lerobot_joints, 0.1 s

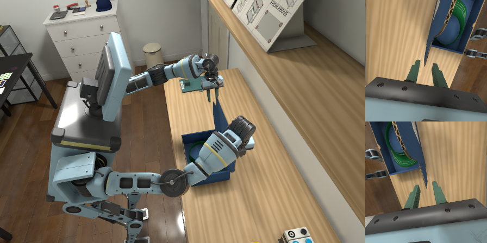R joints 117 20 -60 50 -101 107 -60, 660 -201 274, 0 18 -98, 100 -1 0, 32. L joints 119 21 -66 52 -96 104 -58, 659 193 271, 1 -18 -98, -100 -1 -1, 31. Torso joints 391. Base. Camera 412 -797 1116, 5 71 -70, 98 -16 -9
{"right_j1.pos": 117.5, "right_j2.pos": 19.9, "right_j3.pos": -60.3, "right_j4.pos": 50.4, "right_j5.pos": -100.8, "right_j6.pos": 107.2, "right_j7.pos": -59.7, "right_grip.pos": 29, "left_j1.pos": 119.2, "left_j2.pos": 20.8, "left_j3.pos": -65.9, "left_j4.pos": 51.8, "left_j5.pos": -95.9, "left_j6.pos": 104.1, "left_j7.pos": -58.3, "left_grip.pos": 28, "t1.pos": 390.7, "forward.pos": 0.0, "left.pos": 0.0, "turn_left.pos": 0.0}

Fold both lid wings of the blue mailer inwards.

{"right_j1.pos": 115.1, "right_j2.pos": 21.3, "right_j3.pos": -60.1, "right_j4.pos": 54.2, "right_j5.pos": -100.6, "right_j6.pos": 105.6, "right_j7.pos": -58.5, "right_grip.pos": 29, "left_j1.pos": 117.4, "left_j2.pos": 21.2, "left_j3.pos": -66.2, "left_j4.pos": 53.3, "left_j5.pos": -96.3, "left_j6.pos": 102.5, "left_j7.pos": -57.7, "left_grip.pos": 28, "t1.pos": 390.8, "forward.pos": 0.1, "left.pos": -0.1, "turn_left.pos": 0.0}
